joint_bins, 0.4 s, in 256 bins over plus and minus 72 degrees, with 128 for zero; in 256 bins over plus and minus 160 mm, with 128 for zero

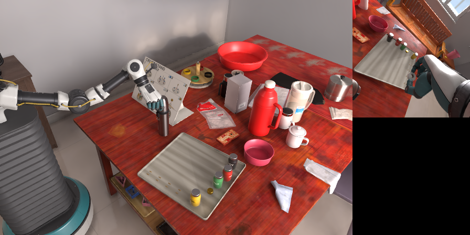R joints 64 19 52 -26 -99 61, 592 -508 307, 0 0 -100, 10 -99 0, 11, tips 17 28 107, 18 64 108, 6 45 66, -10 41 59, -22 41 54. Torso joints 341. Base. Camera -9 -1366 1124, 50 58 -64, 76 -65 0

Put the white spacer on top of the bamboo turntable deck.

128 128 128 128 128 128 20 128 128 128 128 128 128 128 128 128 128 128 128 128 128 128 128 143 224 120
